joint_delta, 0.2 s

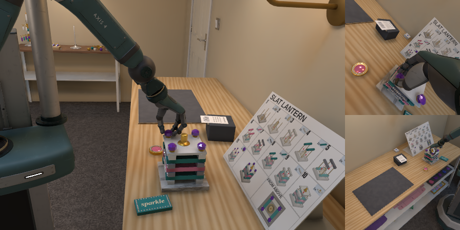R joints -86 18 120 9 10, 71 505 152, -11 -7 -99, 20 98 -9, 19, tips 19 30 124, 22 63 125, 4 65 124. Torso joints 615. Base. Camera 766 121 545, -80 46 -39, 48 88 5

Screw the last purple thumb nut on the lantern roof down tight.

R494500491512415509t498494499i501507499m500506500 B500500500
